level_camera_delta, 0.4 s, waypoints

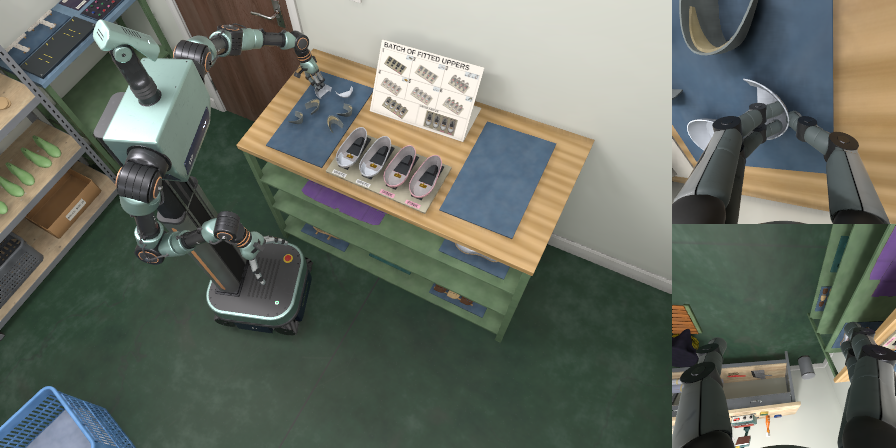R -424 1525 746, 36 93 -7, 43 -10 90, 126, tips 0 -75 146, 12 74 147, -12 74 147. L -317 1695 1668, 18 97 -16, -71 24 67, 3, tips 0 11 145, 12 -8 146, -12 -9 146. Base. Camera 1726, -12 86 49, 99 14 0

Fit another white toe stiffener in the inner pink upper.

R500500500500500500500 L501484496499496501497t500487494i500508496m500508496 B500500500
